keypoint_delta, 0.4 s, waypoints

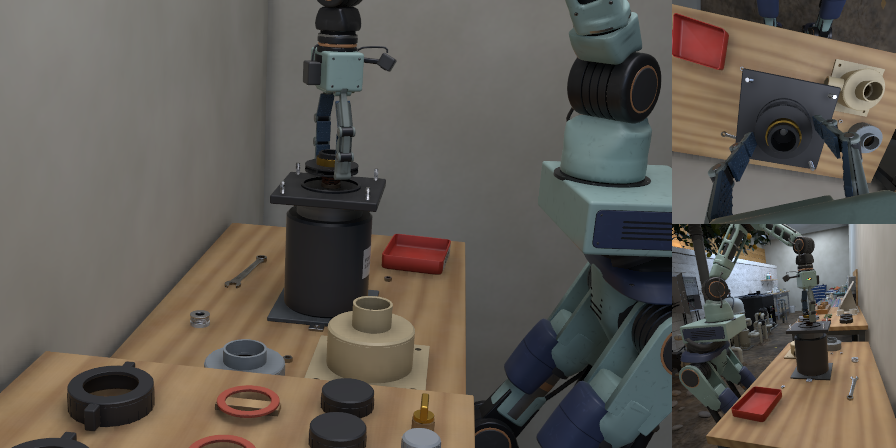R 8 315 1418, 0 100 0, 31 0 -95, 97. Camera 571, 1 28 96, 100 -4 0

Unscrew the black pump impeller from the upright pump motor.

R500500500554500504446500495
